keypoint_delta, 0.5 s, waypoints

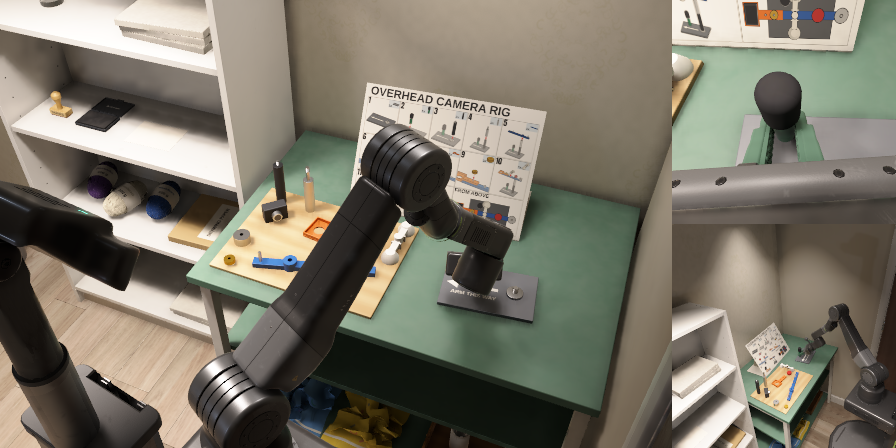R 261 1095 1079, 13 64 76, 98 0 -17, 20. Camera 1143, -2 67 74, 100 3 0

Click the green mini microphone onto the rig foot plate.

R500513500519500497481499504
